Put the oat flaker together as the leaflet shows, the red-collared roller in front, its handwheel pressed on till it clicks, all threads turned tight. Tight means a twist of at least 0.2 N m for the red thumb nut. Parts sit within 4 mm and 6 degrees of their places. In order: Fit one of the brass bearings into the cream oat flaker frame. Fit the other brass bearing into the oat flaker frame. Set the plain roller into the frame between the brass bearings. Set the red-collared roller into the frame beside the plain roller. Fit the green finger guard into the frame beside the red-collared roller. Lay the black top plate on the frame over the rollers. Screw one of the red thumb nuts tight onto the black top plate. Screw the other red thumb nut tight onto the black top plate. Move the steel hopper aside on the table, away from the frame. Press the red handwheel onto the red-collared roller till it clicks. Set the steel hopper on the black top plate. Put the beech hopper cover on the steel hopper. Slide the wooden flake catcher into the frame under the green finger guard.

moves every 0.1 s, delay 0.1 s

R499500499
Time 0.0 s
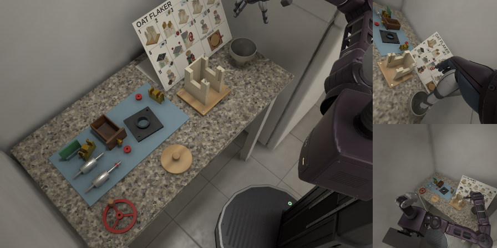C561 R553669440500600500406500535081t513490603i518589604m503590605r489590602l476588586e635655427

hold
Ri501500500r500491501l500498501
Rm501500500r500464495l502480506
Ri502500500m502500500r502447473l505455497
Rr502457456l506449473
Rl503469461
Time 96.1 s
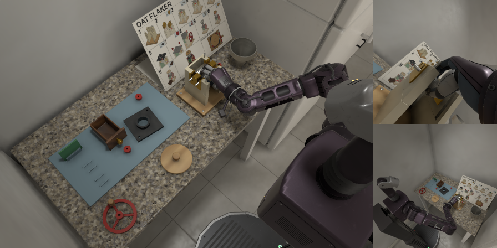C561 R518718419455561566457421544038t512513604i520564605m506564605r491536549l482535544e608678381

Rl500499503
Rr500500503l500500503
R500499499r500500502l500500501
Rl501499502
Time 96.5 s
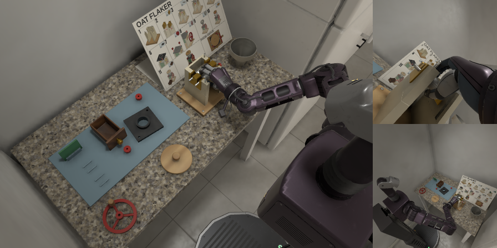C561 R518718419456561566457421544041t512513604i520566605m506566605r491534554l482533549e608678381

Rl501500501
Rr500500501l500500501
Rl500500501
R500500500
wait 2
R499500499
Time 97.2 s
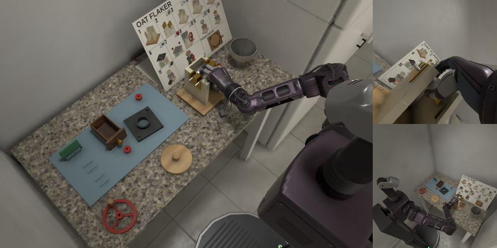C561 R518718419456561566457421544041t512513604i520566605m506566605r491534555l482533550e608678381

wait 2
R505487491
R511475483
R514469479
R511468483499500500500
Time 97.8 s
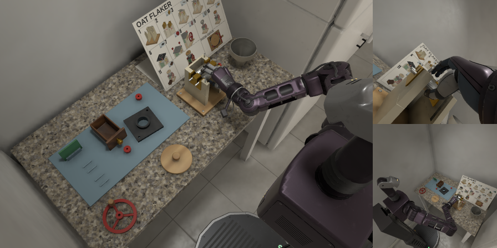C561 R521712415456561566457421544041t512513604i520566605m506566605r491534555l482533550e613674381

R496470501495503498500t501508499i499496499m499496499l500500499
R478472520490506496500t501505500i500495500m500495500l501500500
R465480531486507494500t501505500i500498500m500498500e469493514
R460490534485506494500t501511498i499494500m500494499r500500498l500501498e461494514
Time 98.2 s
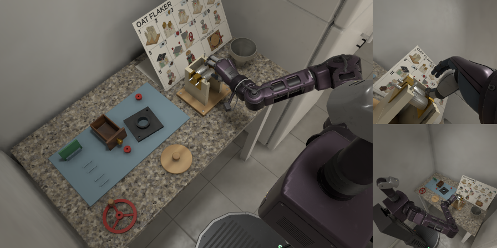C561 R518700417461569562457427554032t513518604i520562605m505562605r491534555l482533550e608670385

R458499534486507494500t500501500i500499500m500499500r501500500l500501500e454497512
R457505531486507494500t500508498i500495499m500495499r500500499l500500499
R456513525486507494500t499496501i500501500m500501501r500500501l500499501
R456520517486507494500t500507499i500496500m500497500r500500499
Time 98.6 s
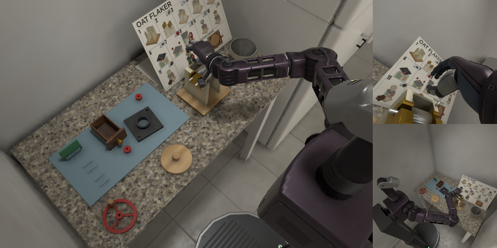C561 R501701431473583549458444572021t513524603i520558604m505559604r492534554l482533549e588670389

R460529506486507494500t500496501i500502501m500501501r500500501
R467533496487507495500i500500501m500500501
R481524493491505497500m500501500
R493510496
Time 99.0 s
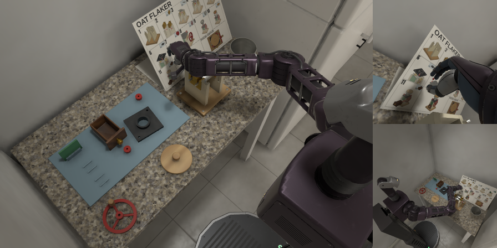C561 R486713433483593533462463584024t513522604i520559606m505559606r492534555l482532550e569673385

hold
hold
hold
hold
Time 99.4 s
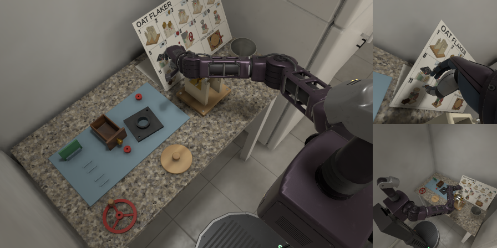C561 R486714433484593532462464585025t513521604i520558606m505559605r492534555l482532550e568673385

B501501503
B503503513
B506506528
B510510544
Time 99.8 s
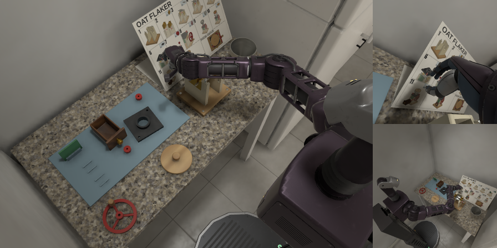C561 R482714431483593532460464584025t513521604i520558606m505559605r492534555l482532550e563673385

B513513556
B515516565
B516517572
B517518576
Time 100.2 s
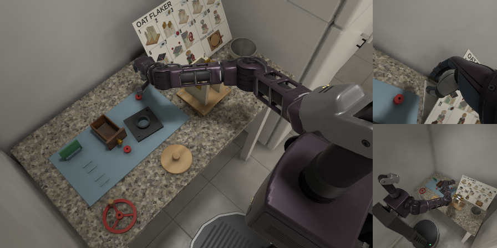C561 R449715414478593529447464577025t513521604i520558606m505559605r492534555l482532550e535673381

B517518577
B516518574
B515516568
B513514558
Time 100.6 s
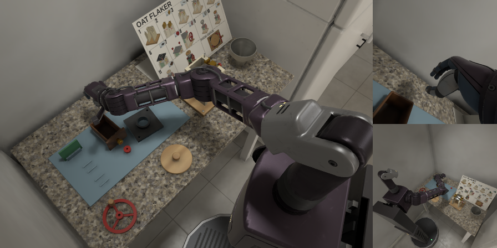C561 R412715384472593523432464563025t513521604i520558606m505559605r492534555l482532550e504673371

B510511546
B507508532
B504504517
hold
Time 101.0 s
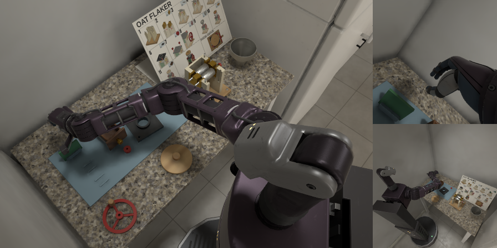C561 R394714363470593520424464555025t513521604i520558606m505559605r492534555l482532550e490673364

hold
hold
hold
hold
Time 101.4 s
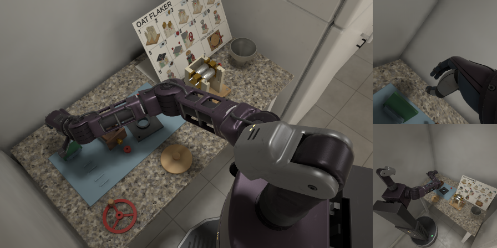C561 R395714363470593520424464555025t513521604i520558606m505559605r492534555l482532550e490673364

hold
hold
R501500499499501499500
R503502495496503495500
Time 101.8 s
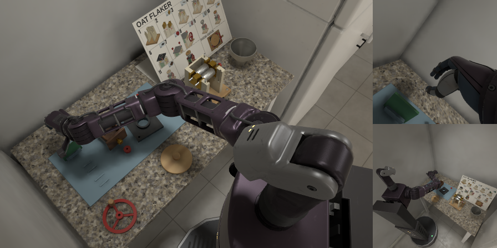C561 R394714363470593520424464555025t513521604i520558606m505559605r492534555l482532550e490673364

R504505491493506491500
R505507489491507488500
R505507489491507487500
R505507490490507487500
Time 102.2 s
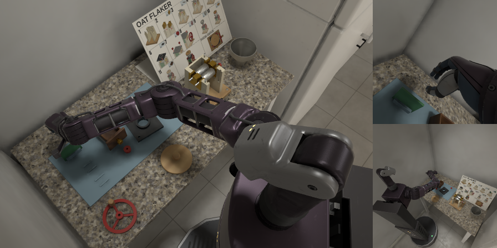C561 R396717360484598511425480564025t513521604i520558606m505559605r492534555l482532550e485672360

R505507490491507487500
R504505492494505491500
R502502495497503495500
hold
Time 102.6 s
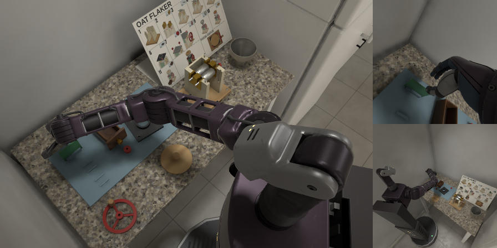C561 R398720356499600501429499571025t513521604i520558606m505559605r492534555l482532550e481671356

hold
hold
hold
R502499499
hold
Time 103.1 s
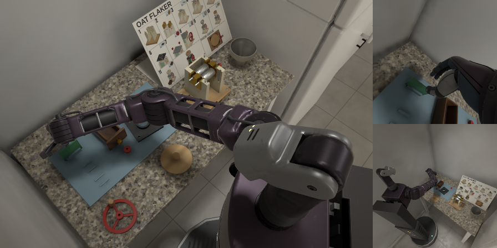C561 R398720356500600500430500571025t513521604i520558606m505559605r492534555l482532550e481671356

hold
hold
R500511498
R499522498499499500500
